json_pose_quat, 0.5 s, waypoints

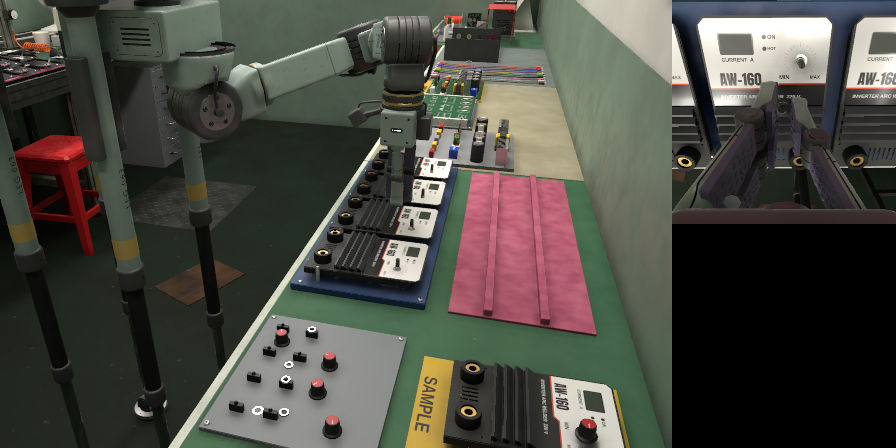R 608 -73 891, 0 -1 -100, -2 -100 1, 9. Base. Camera 735 -927 1264, -24 86 -45, 96 26 0
{"arm": {"position": [0.608, -0.073, 0.891], "rotation": [0.003, 1.000, -0.008, 0.000], "gripper": 0.009}, "base": [0.000, 0.000, 0.000]}

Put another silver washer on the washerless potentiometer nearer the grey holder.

{"arm": {"position": [0.635, 0.035, 0.885], "rotation": [-0.001, 1.000, -0.008, 0.000], "gripper": 0.008}}
